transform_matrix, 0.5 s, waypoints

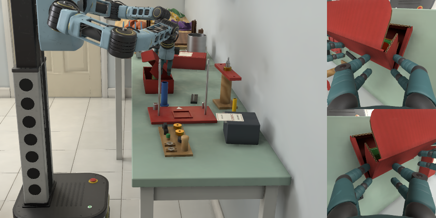R 485 -30 114, 1 50 -87, 19 85 49, 45, tips 18 -31 131, 19 30 131, -19 30 131, -19 -30 131. L 484 135 113, 1 -50 -87, -19 85 -49, 46, tips 19 31 131, 19 -31 131, -19 -30 131, -19 30 131. Base. Camera 307 -1964 644, 8 93 -35, 100 -8 2
right matrix: -0.982 0.188 0.013 0.485 0.170 0.852 0.496 -0.030 0.082 0.489 -0.868 0.114; gripper: 0.045; thumb: 0.018 -0.031 0.131; index: 0.019 0.030 0.131; middle: -0.019 0.030 0.131; ring: -0.019 -0.030 0.131
left matrix: -0.982 -0.188 0.010 0.484 -0.168 0.850 -0.498 0.135 0.085 -0.491 -0.867 0.113; gripper: 0.046; thumb: 0.019 0.031 0.131; index: 0.019 -0.031 0.131; middle: -0.019 -0.030 0.131; ring: -0.019 0.030 0.131
base: 0.000 0.000 0.000

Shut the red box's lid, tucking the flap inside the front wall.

right matrix: -0.996 0.091 0.007 0.478 0.081 0.846 0.527 -0.028 0.042 0.525 -0.850 0.102; gripper: 0.042; thumb: 0.019 -0.028 0.131; index: 0.019 0.030 0.130
left matrix: -0.996 -0.091 0.009 0.476 -0.082 0.845 -0.528 0.133 0.040 -0.526 -0.849 0.102; gripper: 0.031; thumb: 0.019 0.028 0.130; index: 0.019 -0.029 0.130
